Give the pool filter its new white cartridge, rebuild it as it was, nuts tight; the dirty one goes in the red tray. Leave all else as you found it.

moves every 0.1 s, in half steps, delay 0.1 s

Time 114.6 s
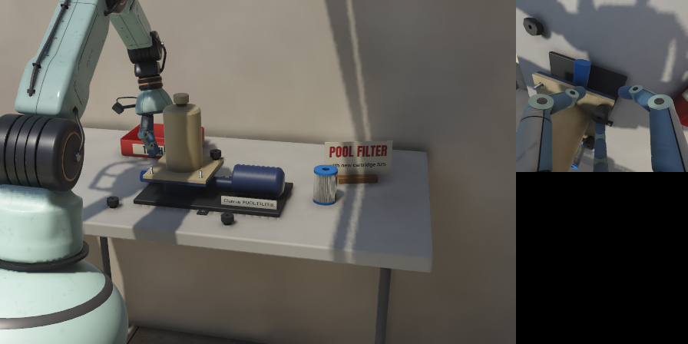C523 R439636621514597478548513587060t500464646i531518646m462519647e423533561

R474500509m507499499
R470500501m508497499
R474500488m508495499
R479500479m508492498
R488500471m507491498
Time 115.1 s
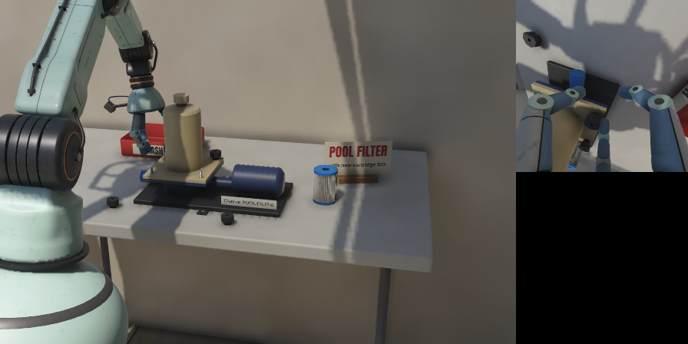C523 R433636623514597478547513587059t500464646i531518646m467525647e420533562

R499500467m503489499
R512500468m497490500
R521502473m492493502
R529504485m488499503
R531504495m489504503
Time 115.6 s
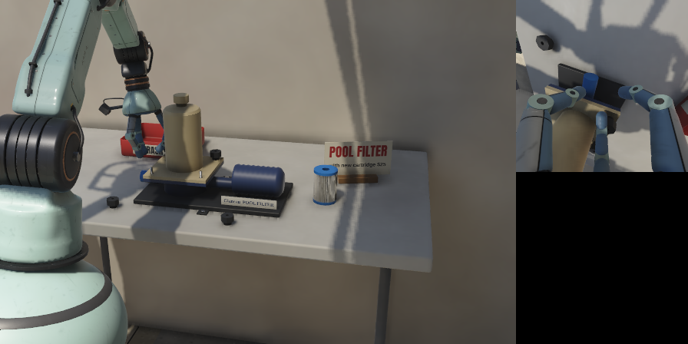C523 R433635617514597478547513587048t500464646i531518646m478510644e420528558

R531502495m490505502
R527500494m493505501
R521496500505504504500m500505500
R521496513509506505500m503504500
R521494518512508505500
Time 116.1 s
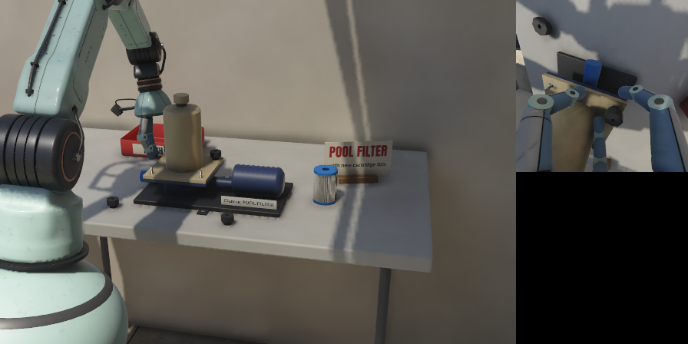C523 R440635616512597479548512587057t500464646i531518646m465515647e424528557

R518494519510508506500t500505500i496497500m505499500
R517494514509506505500m505498500
R511496512507504504500i496497500
Rt500504500i496498500m504498500
Rt500504500i496498500m504498500
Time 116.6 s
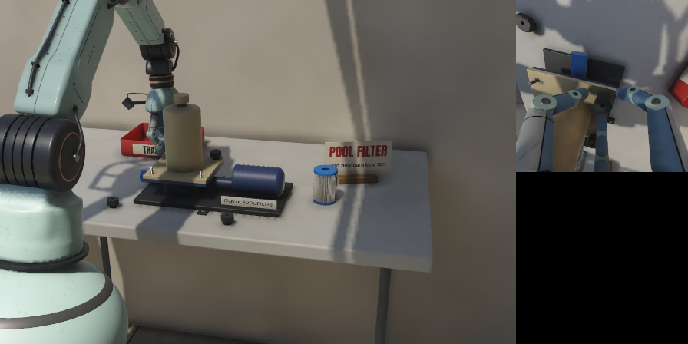C523 R444634620507599487553507585047t500469646i527516646m472516647e427527556

R500500500t500504500i496498500m504498500
Rt500504500i496498500m504498500
Rt500504500i496498500m504498500
Rt500504500i496498500m504498500
Rt500504500i496498500m504498500
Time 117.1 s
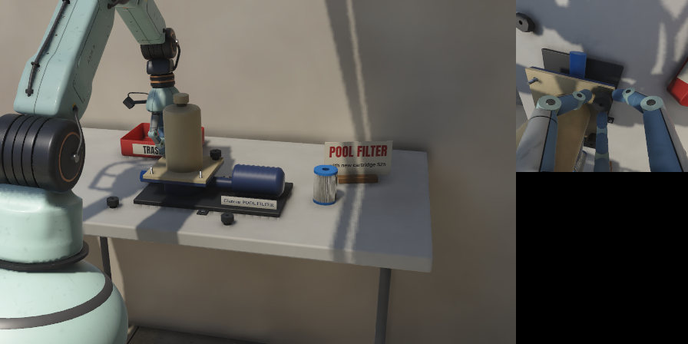C523 R444634620507599487553507585035t500475646i522513646m477513647e427527556

Rt500504500i496498500m504497500
Rt500504500i496497500m504497500
Rt500504500i496497500m504497500
Rt500501500i499499500m501500500
Rt500506497i492495496m508496496
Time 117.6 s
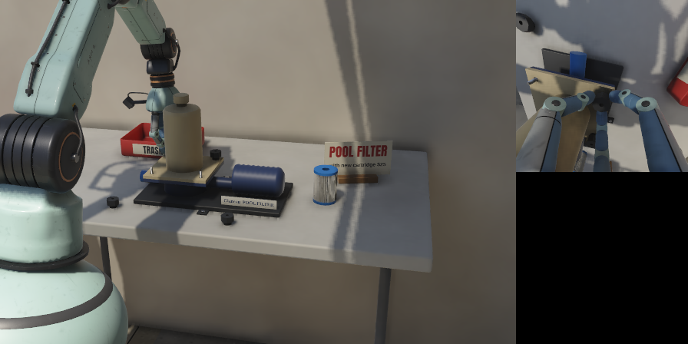C523 R444634620507599488553507585025t500480647i518510647m482510647e427527556

Rt500512494i484491491m515491491
Rt500516492i479488487m520488488
R500500500500498500500
R500500500500486500500t500510496i487491493m513492494
R500498500500474500500
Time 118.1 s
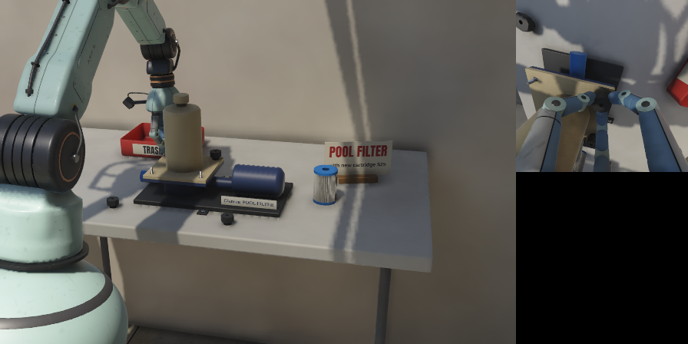C523 R444634620507599488551507586022t500481646i516510646m484509646e427527556

R500494500500468500500t500511495
R500492500500470500500
R500496500500482500500
hold
hold
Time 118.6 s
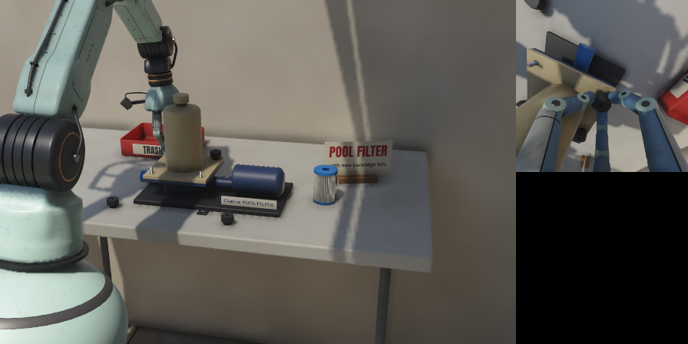C523 R444633620509599489531507595022t500481646i516510646m484509646e426526554

R500496500500500500500
R500492500
R500484500
R500476500500502500500
R502476501502510501500
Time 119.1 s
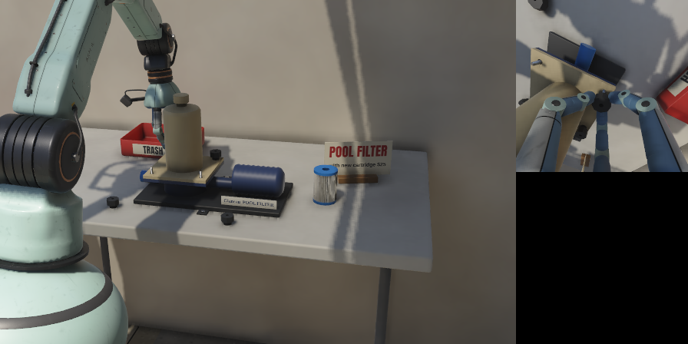C523 R444630620509599489531507595022t500481646i516510646m484509646e426525554

R502482504503520500500
R504490511503530500500
R504496520502534501500
R506504521502534501500
R507508522503534500500
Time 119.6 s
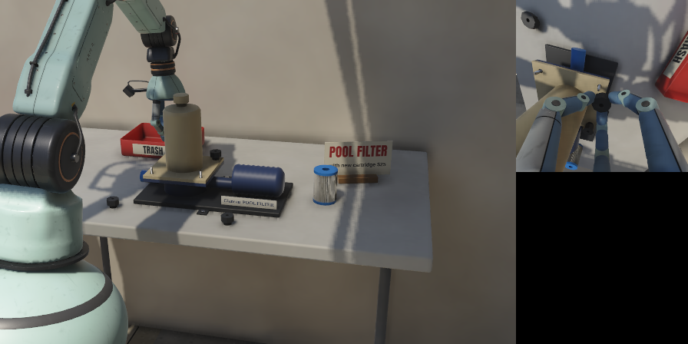C523 R445627623506599489552506585022t500481646i516510646m484509646e427525554

R506512521503536500500
R504514520503536500500
R504516520502534501500i488490493m512492493
R506514521502534501500i487489492m513491492
R506516521502536501500
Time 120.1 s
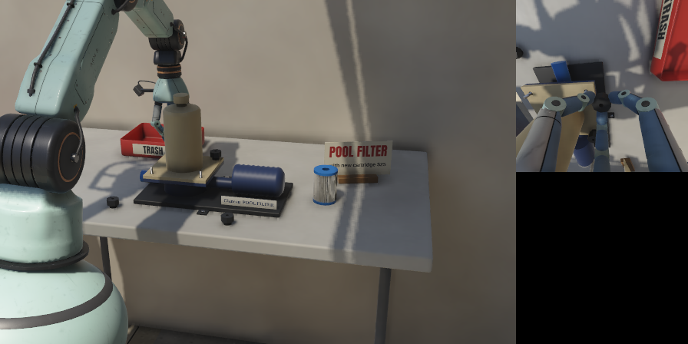C523 R446630628503599490575505566022t500481646i516510646m484509646e429531558

R505516518502534501500i487491493m512492494
R505518515502534501500m511492494
R504516517502534501500
R504518517500534500500
R505516518500534500500
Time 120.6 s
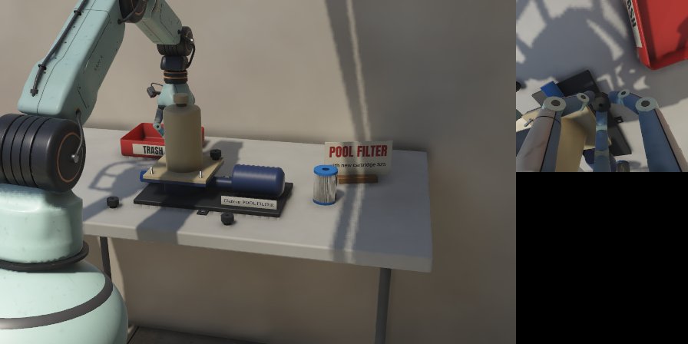C523 R448635634498600491593505535022t500480646i517509646m484509646e431537562

R504518517500536500500
R504518517500536500500
R504520517499534502500
R504520514499534502500i488491493
R505522512499534502500
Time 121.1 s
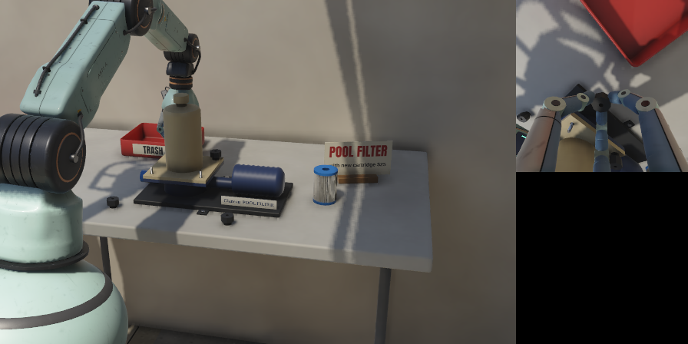C523 R449640638494599491600506503022t500480646i517509646m484509646e433544566

R502520513499534502500
R504522511499534502500
R503522508499534502500
R502522507499532502500
R499522504497528500500
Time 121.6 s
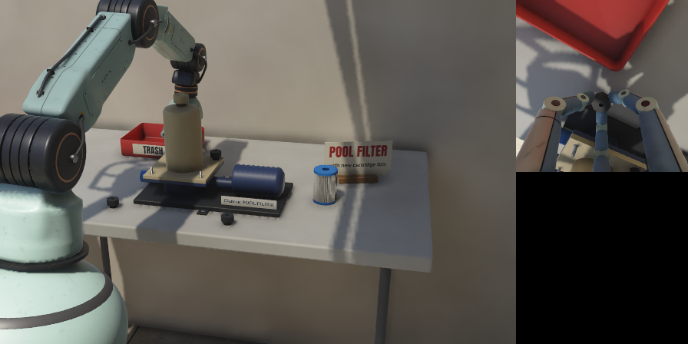C523 R450646641490599492595507471023t500480646i517509646m484509646e435550569

R499530502497516500500
R500532500
R501526498
R500516500t500509496i491493495m508494496
Rt500503499i497498499m503498499
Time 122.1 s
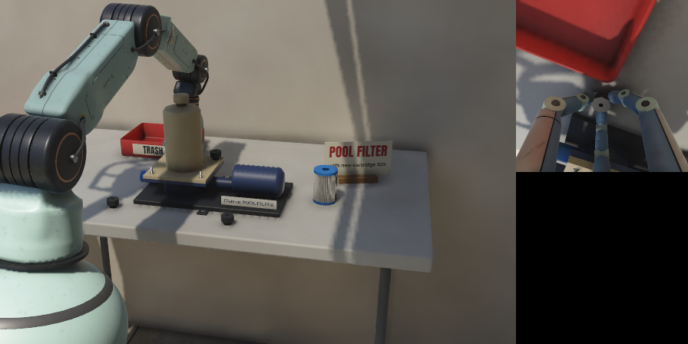C523 R449653642489599491592507461022t500480646i516509646m483509646e435555571

R500502500t500499500i501501500m500501500
Rt500497500i503501500m498502500
Rt500495500i505502500m496502500
Rt500493500i507504500m493504500
Rt500495500m495503500
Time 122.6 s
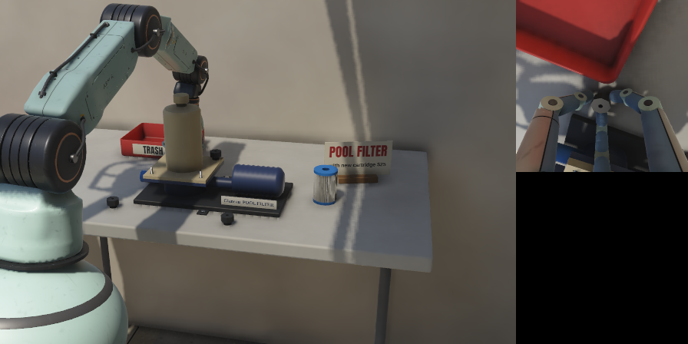C523 R449653642489599491592507461029t500477646i519511646m481511646e436555571

Ri503502500
R500496500t500492500i508505500m492505500
R500490500
R500480500
R500468500
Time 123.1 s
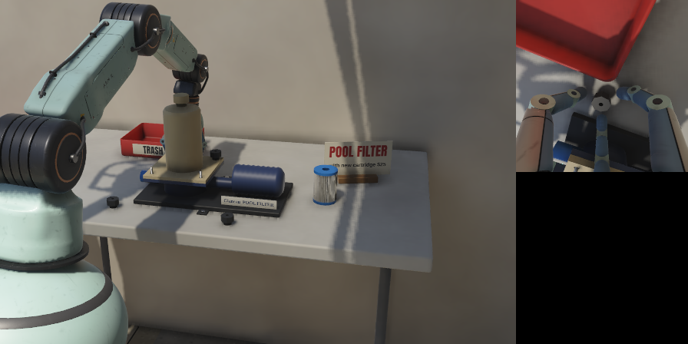C523 R449652642489599491592507462050t500466647i529516646m472516646e435555571

R504454501499502502500
R516438500497504503500
R534432495496504505500
R554438486496506507500
R565454474496506507500
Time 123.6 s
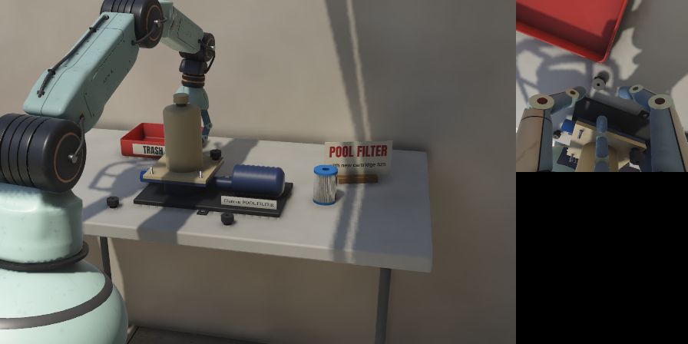C523 R454637641486599490591509459056t500464647i531518646m469518646e437550568

R566472455495506506500
R557484435495506506500
R539490422495504506500
R520492422496504505500
R507492440497504503500
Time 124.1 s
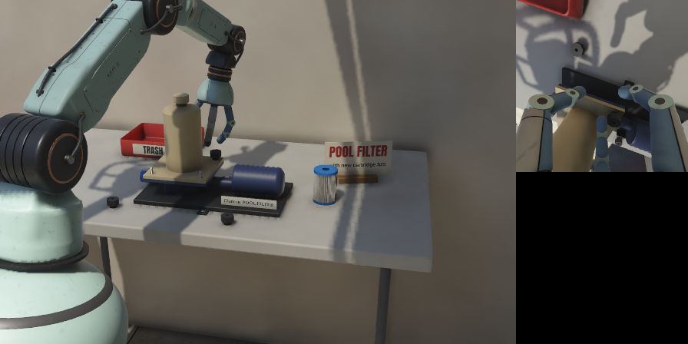C523 R468631625480597487588512454056t500464647i531518646m469518646e445543561

R502494462497502503500
R499498483
hold
hold
hold
hold
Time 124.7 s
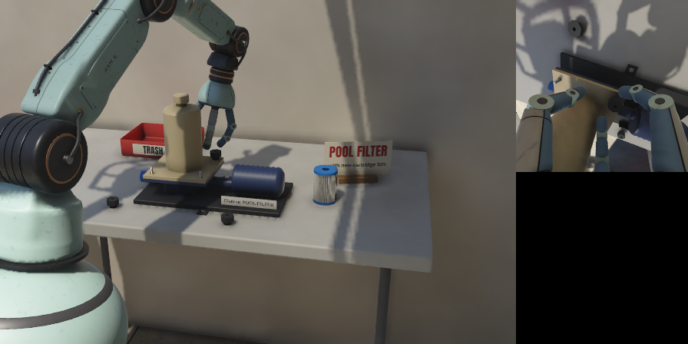C523 R468630618478597487587513452056t500464647i531518646m469518646e445536556

R499516502
R496532502
R497534503
R503526505
R517514502
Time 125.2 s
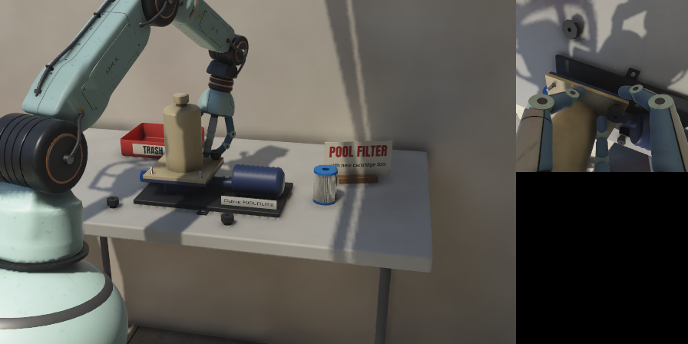C523 R468635619478597486587513452056t500464647i531518646m469518646e446538557

R531506498
R534500501
R530500505
R528500514m505502500
R521498524m507501499
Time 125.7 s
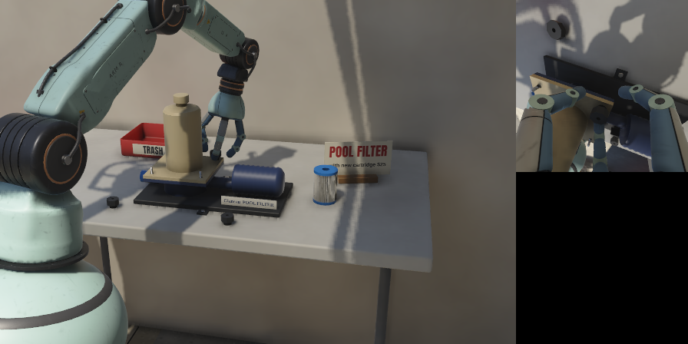C523 R475637619478597486587513452060t500464647i531518646m462517647e449542558

R509500529m510501499
R496500531m512499498
R485500529m511496498
R476500521m509493498
R471500509m506494499
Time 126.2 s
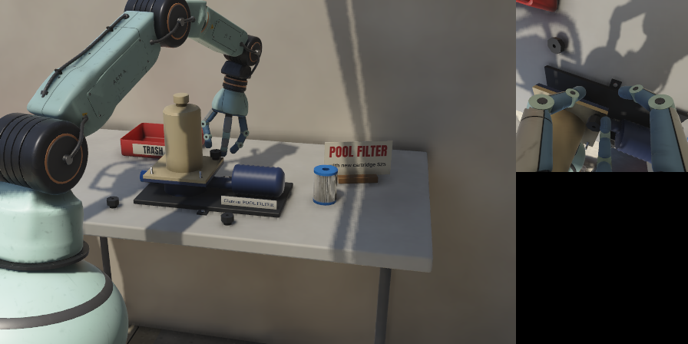C523 R476637626478597486587513453056t500464647i531518646m473524646e450549562

R467500498m501492500
R469502486m495492501
R476504476m489493503
R487504470m483497504
R501504466m480504505
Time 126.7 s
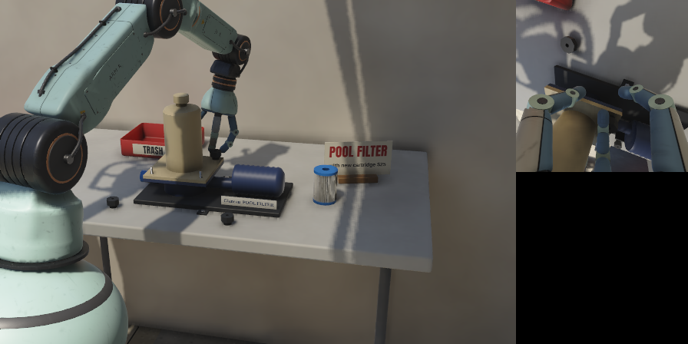C523 R469636624478597486587513453045t500464647i531518646m483509642e447544561

R515504471m482509505
R523502480m485509503
R528500492m492510501
R527500502m500506500
R524500513m506502499
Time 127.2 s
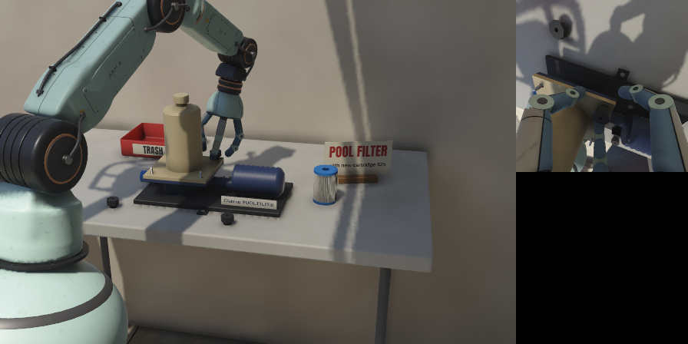C523 R474636619478597487587513452061t500464647i531518646m460518648e449541558

R517500520m508499499
R508500528
R498500530m509496499
R485502527m510494498
R474502520m509491498
